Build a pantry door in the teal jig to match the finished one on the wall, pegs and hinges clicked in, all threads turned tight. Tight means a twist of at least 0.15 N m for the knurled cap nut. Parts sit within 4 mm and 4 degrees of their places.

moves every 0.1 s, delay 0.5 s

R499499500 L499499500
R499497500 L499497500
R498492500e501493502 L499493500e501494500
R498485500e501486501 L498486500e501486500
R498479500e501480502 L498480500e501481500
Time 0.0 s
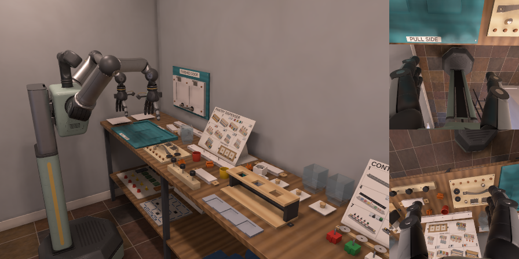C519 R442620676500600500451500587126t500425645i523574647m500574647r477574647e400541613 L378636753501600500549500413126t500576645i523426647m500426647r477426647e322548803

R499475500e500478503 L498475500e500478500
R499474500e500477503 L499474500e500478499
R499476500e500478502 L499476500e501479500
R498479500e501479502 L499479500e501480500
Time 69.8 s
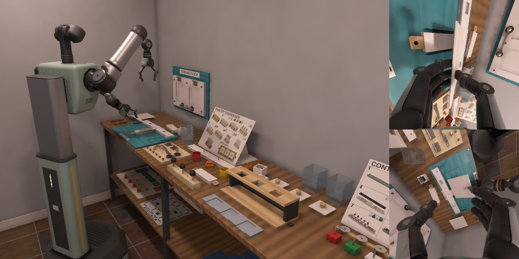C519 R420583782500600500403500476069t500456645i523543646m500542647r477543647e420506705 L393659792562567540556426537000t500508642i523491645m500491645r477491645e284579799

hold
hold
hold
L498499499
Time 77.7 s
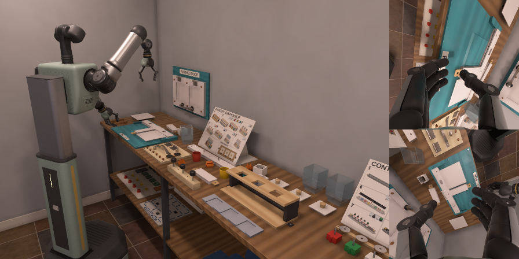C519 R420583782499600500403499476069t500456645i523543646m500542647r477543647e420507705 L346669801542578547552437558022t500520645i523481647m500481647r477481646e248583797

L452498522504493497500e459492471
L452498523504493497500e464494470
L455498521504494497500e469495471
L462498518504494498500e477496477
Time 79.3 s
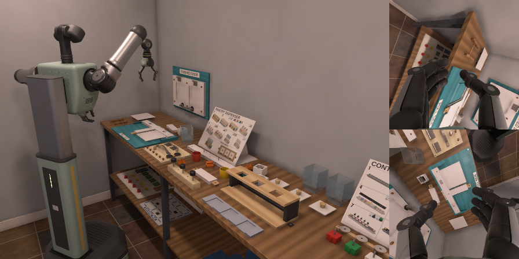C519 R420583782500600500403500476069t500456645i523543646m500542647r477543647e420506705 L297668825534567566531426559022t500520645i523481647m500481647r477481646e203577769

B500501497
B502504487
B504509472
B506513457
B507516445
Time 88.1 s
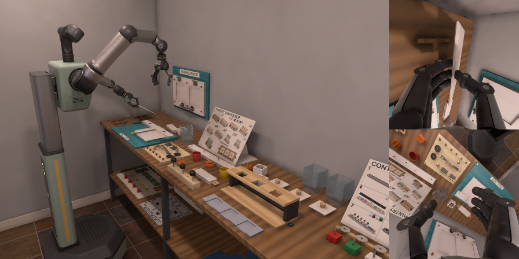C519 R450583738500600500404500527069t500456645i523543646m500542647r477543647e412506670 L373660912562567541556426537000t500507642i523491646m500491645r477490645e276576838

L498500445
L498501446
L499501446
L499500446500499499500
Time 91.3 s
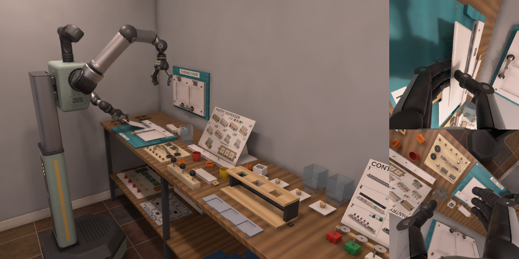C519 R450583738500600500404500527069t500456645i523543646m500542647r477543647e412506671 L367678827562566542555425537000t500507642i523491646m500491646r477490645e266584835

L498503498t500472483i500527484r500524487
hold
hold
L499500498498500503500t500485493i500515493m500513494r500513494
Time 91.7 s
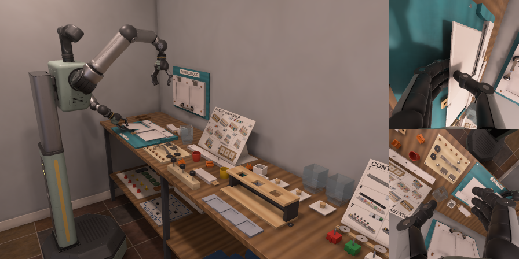C519 R450583738500600500404500527069t500456645i523543646m500542647r477543647e412506671 L365687826562566542555425537000t500506641i523490647m500490646r477489646e268590834

L500499498496500505500t500500499i500500501m500500501r500501500
L500499498496500507500t500501500i500499500m500499500r500499500
L499499499496500507500t500501500
L500498499496500506500t500501501i500500499m500500499r500500499
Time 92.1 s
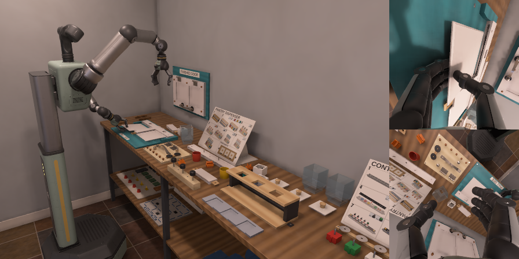C519 R450583738500600500404500527069t500456645i523543646m500542647r477543647e412506671 L364688826562566542555425537000t500506641i523490647m500490646r477489646e269591834

L499498498496500506500t500502501
L499498498495500507500t500506501i500497498m500497498r500497498
L499499498495500507500t500515503i500491498m500492498r500493499
L499499498495500507500t500521503i500487498m500488498r500489499
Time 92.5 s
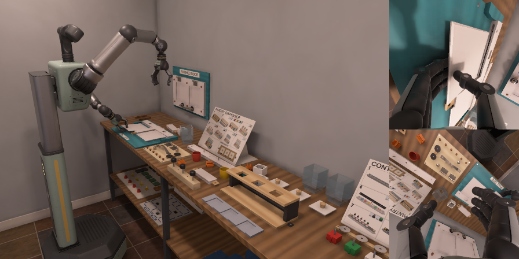C519 R450583738500600500404500527069t500456645i523543646m500542647r477543647e412506671 L364689825558572539560431540003t500507641i523487648m500487648r477486647e269589835

L498500498495500508500t500521503m500489499r500489500
L498499498496500507500t500509502i500495500m500495501r500494500
L496500497497500506500t500502501i500500501m500500501r500499500
L495499497498500504500t500498500r500502500
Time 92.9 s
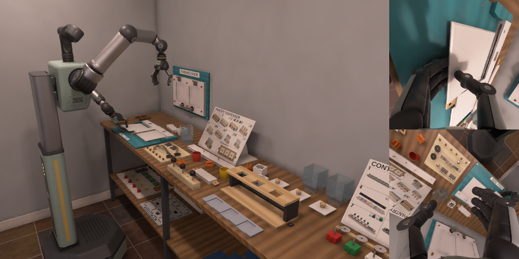C519 R450583738500600500404500527069t500456645i523543646m500542647r477543647e412506671 L364688825551579534566439544008t500510641i523485647m500484647r477484646e269586835

L494499496t500498500
L496499496
hold
hold
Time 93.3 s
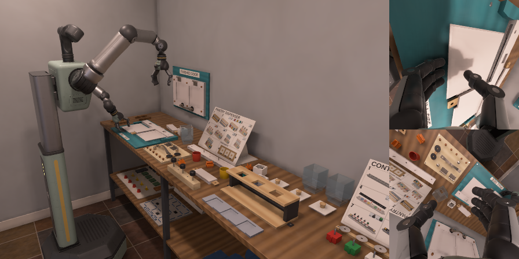C519 R450583738500600500404500527069t500456645i523543646m500542647r477543647e412506671 L363689825543586528571449548037t500529645i523474646m500473646r477473646e273584836

hold
L505500501
L509499503500501500500
L510499504
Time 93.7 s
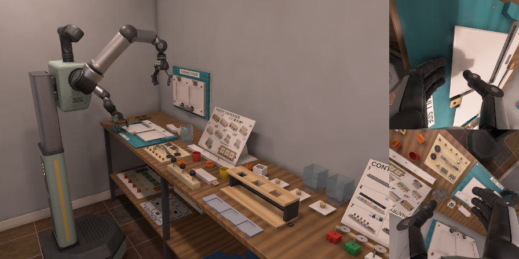C519 R450583738500600500404500527069t500456645i523543646m500542647r477543647e412506671 L361689824540587527573451549034t500527645i523475647m500475646r477475646e273584836

L509499504
L508499504
L508499504
L508499504
L507499504
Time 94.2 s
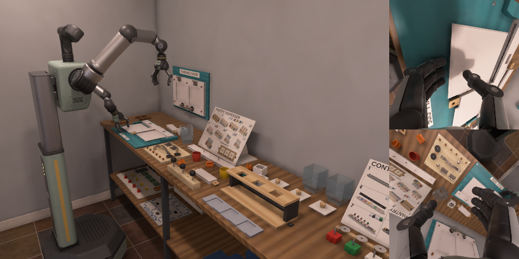C519 R450583738500600500404500527069t500456645i523543646m500542647r477543647e412506671 L364689825541587527573451548033t500527645i523475647m500475646r477475646e275584837

L507499504
L507499504
hold
L501499500
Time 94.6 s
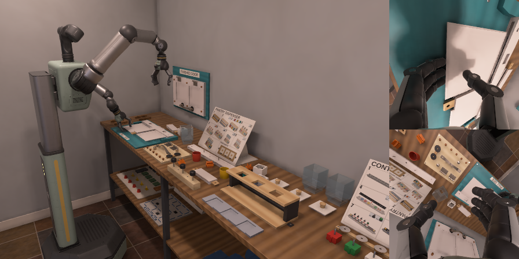C519 R450583738500600500404500527069t500456645i523543646m500542647r477543647e412506671 L367689826541587527573451548033t500527645i523475647m500475646r477475646e277585837

L500499499
hold
L499498498t500502500i500498500m500498500r500498501
L493494495t500506500i500494500m500494500r500494501
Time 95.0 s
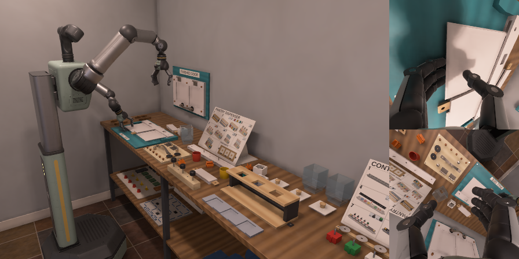C519 R450583738500600500404500527069t500456645i523543646m500542647r477543647e412506671 L371689829541587527573451548033t500527645i523475647m500475646r477475646e280585837

L488488492t500509500i500491500m500491500r500491500
L489478492t500511500i500489500m500489500r500489500
L492469494t500512500i500488500m500488500r500488500e492484502
L495461495t500513500i500488500m500488500r500488500
L497456496t500511500i500489500m500489500r500490500
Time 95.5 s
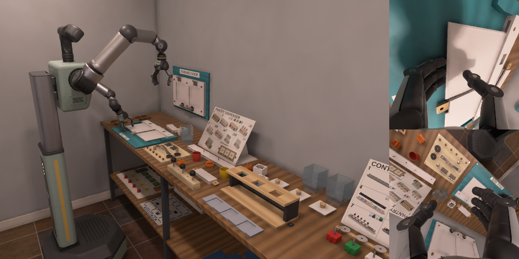C519 R450583738500600500404500527069t500456645i523543646m500542647r477543647e412506671 L371688829541587527573451548035t500527645i523475647m500475646r477474647e280585837

L498461497t500508500m500493500
L498471499500500501500r500496500
L499485499
hold
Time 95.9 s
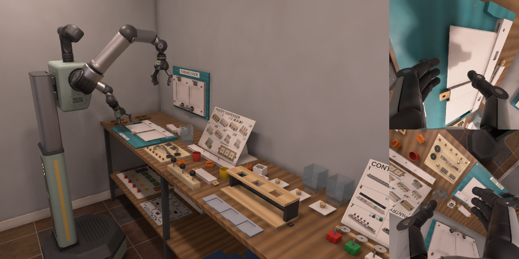C519 R450583738500600500404500527069t500456645i523543646m500542647r477543647e412506671 L366678826541587527573451548058t500538645i523462647m500462647r477462647e275581837

hold
hold
hold
B505499500
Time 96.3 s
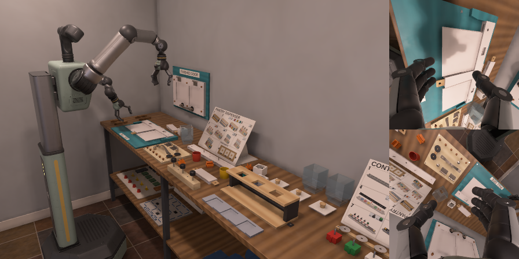C519 R450583738500600500404500527069t500456645i523543646m500542647r477543647e412506671 L366663826541587527573451548075t500547645i523454647m500454647r477454647e272574838

B514497500
B525495500
B535493500
B542491500
B547490500
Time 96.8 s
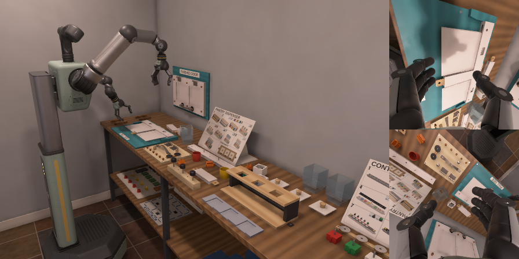C519 R450583738500600500404500527069t500456645i523543646m500542647r477543647e413506671 L366663826540588527573452548076t500547645i523454647m500454647r477454647e273574838

B550490500
B551490500
B548490500
B545490500
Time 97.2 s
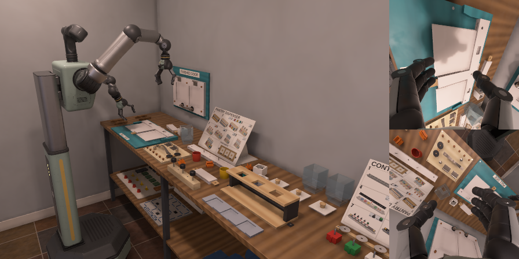C519 R461583742500600500404500527069t500456645i523543646m500542647r477543647e426507677 L377663830540587527573452548076t500547645i523454647m500454647r477454647e286574843

B540492500
B533494500
B524495499
B514497500
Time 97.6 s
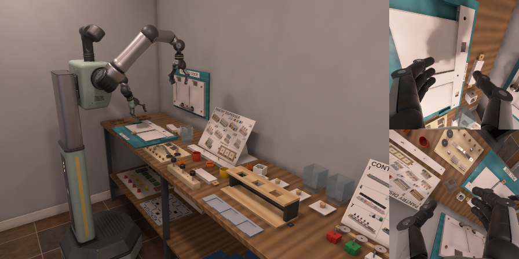C519 R480583750499600500404499527069t500456645i523543646m500542647r477543647e441506683 L395663838540588526573452548076t500547645i523454647m500454647r477454647e301574850

hold
hold
hold
hold
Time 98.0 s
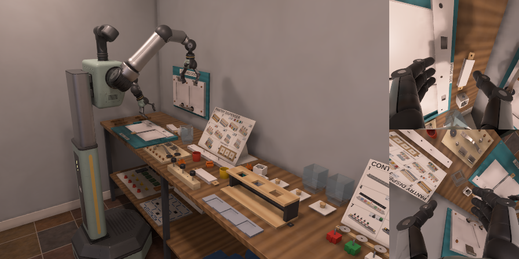C519 R498584758499600500404499527069t500456645i523543646m500542647r477543647e460506690 L413663846540588526573452548076t500547645i523454647m500454647r477454647e320574858

hold
hold
hold
hold
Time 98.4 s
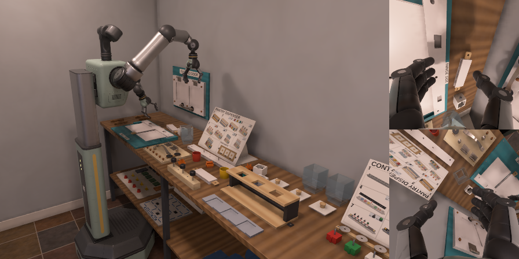C519 R499583758500600500404500527069t500456645i523543646m500542647r477543647e461506691 L415663846540588527573452548076t500547645i523454647m500454647r477454647e321574858

hold
hold
L511501503498501504500
L523503507495503508500
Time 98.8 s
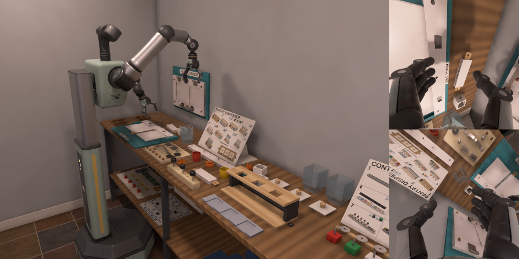C519 R499584759499600500404499527069t500456645i523543646m500542647r477543647e461507692 L415663847540588526573452548076t500547645i523454647m500454647r477454647e321574859

L534503510493504511500
L538503512492505513500
L539503512492505514500
L538504512493505514500
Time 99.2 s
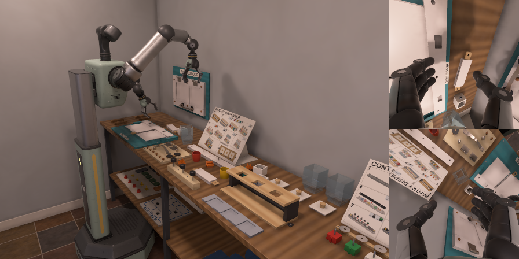C519 R499583758500600500404500527069t500456645i523543646m500542647r477543647e461506691 L415663846540588527573452548076t500547645i523454647m500454647r477454647e321574858

L537507511493505514500
L535512510494505513500
L528519509496503510500
L520525507497502507500
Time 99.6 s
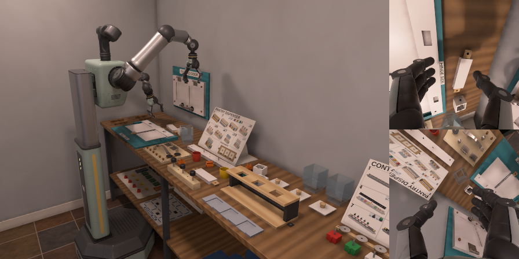C519 R499583759500600500404500527069t500456645i523543646m500542647r477543647e461506692 L430665851525596514584472547076t500547645i523454647m500454647r477454647e346573859

L510527504499501504500
L504524502
L500520501501500500500
L498514500
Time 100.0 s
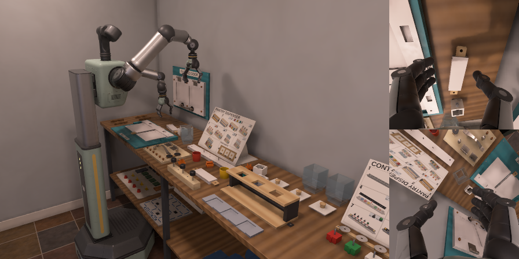C519 R499583758500600500404500527069t500456645i523543646m500542647r477543647e461506691 L443669855508600503590492543076t500547645i523454647m500454647r477454647e368574853

L499507499
L499502500
L499499500500500500500
hold
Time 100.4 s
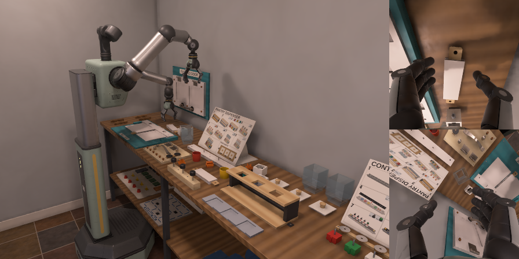C519 R499583758499600500404499527069t500456645i523543646m500542647r477543647e461506691 L450681857500600500591500541076t500547645i523454647m500454647r477454647e382580845

hold
hold
hold
hold
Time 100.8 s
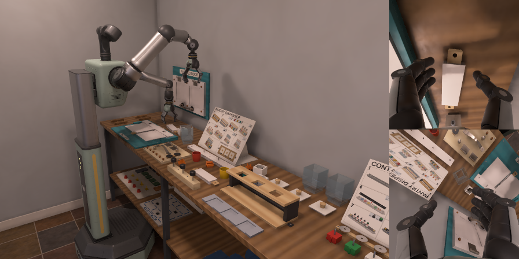C519 R499583758500600500404500527069t500456645i523543646m500542647r477543647e461506691 L450685857500600500591500541076t500547645i523454647m500454647r477454647e383582844

L498499500
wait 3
L503497488500501500500
L507497478500502500500
L507505480
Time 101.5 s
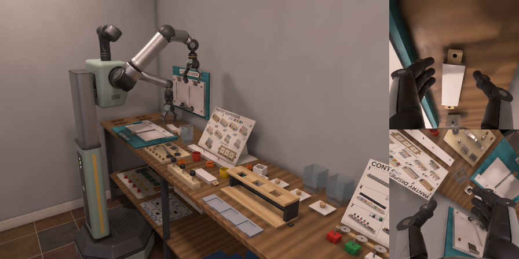C519 R499583758499600500404499527069t500456645i523543646m500542647r477543647e461506691 L449685858500600500591500541076t500547645i523454647m500454647r477454647e382582844

L503516488
L501520494
L499517498
L499510499
hold
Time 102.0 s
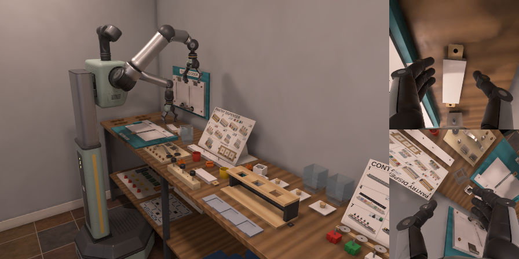C519 R499583759500600500404500527069t500456645i523543646m500542647r477543647e461506691 L451684854500600500592500539076t500547645i523454647m500454647r477454647e383582844

L498499500
hold
L499499499
hold
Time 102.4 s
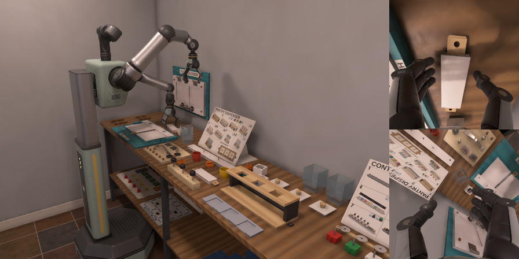C519 R499583758499600500404499527069t500456645i523543646m500542647r477543647e461506691 L452693850500600500592500539076t500547645i523454647m500454647r477454647e386587840

L499499499t500496500i500503500m500503500r500503500
Lt500495500i500504500m500505500r500504500
Li500504500r500504500
Lt500496500i500505500m500505500r500505500
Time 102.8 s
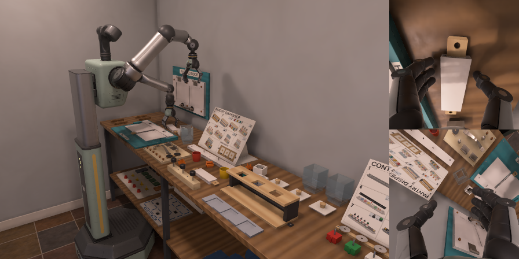C519 R499583758500600500404499527069t500456645i523543646m500542647r477543647e461506691 L452693851500600500592500539076t500547645i523454647m500454647r477454647e386587841

Lt500495500i500505500m500505500r500505500
Li500505500m500505500r500505500
Lt500495500i500505500m500505500r500505500
Lt500495500i500505500m500505500r500505500
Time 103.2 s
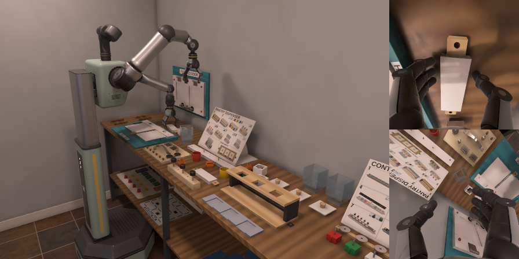C519 R499583758499600500404499527069t500456645i523543646m500542647r477543647e461506691 L452693850500600500592500539070t500545645i523456647m500457647r477456647e386587840

Lt500495500i500505500m500505500r500505500
Lt500495500i500505500m500505500r500505500
Lt500495500i500505500m500505500r500505500
Lt500500499i500506500m500500499r500501500
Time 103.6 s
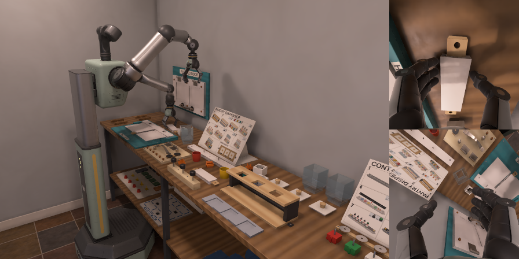C519 R499583758500600500404499527069t500456645i523543646m500542647r477543647e461506691 L452693851500600500592500539059t500540645i523462647m500463647r477462647e386587840

Lt500494499i500503499m500503499r500503499
Lt500483496i500507498m500508498r500508498
Lt500473493i500511497m500513498r500513497
Lt500471491i500513497m500514497r500514497
L499493499i500515497m500515497r500515497
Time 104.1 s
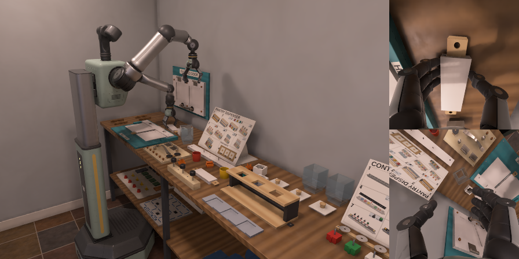C519 R499583758500600500404499527069t500456645i523543646m500542647r477543647e461506691 L452693851500600500592500539052t500537645i523467647m500467647r477467647e386587840

L499483499e501488502
L499472499
L499464499
L499460499
L499457498e498470504
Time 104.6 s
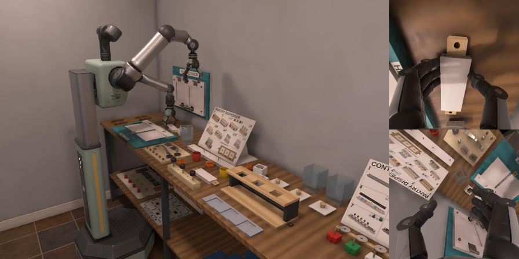C519 R499583758499600500404499527069t500456645i523543646m500542647r477543647e461506691 L452693851500600500592500539049t500535645i523468647m500468646r477468647e386587840

L494460498500498500500e495465505
L485470497500494500500e488474509
L473481496499489501500e479483513
L463489496499485500500e469488516
